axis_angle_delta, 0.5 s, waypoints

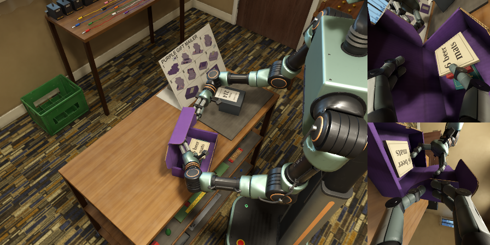R 499 -130 962, 18 95 -24, 4 24 97, 11, tips 0 -15 146, 12 12 145, -12 14 146. L 488 6 917, 30 -87 -40, -63 13 -76, 90, tips 0 51 146, 12 -56 147, -12 -56 147. Base. Camera 306 752 2010, 17 -62 -77, -96 -27 0

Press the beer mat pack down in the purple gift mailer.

right position: 3.3 4.7 0.5; rotation: 0.98 -0.20 -0.03 5.8; gripper: 1.3; thumb: 0.0 0.0 0.0; index: 0.0 0.2 0.1; middle: 0.0 0.1 0.1
left position: 0.0 0.0 -0.7; rotation: 0.95 -0.31 -0.02 0.5; gripper: 11.5; thumb: 0.0 2.4 -0.4; index: 0.0 0.0 0.0; middle: 0.0 -0.1 0.0
base: 0.0 0.0 0.0
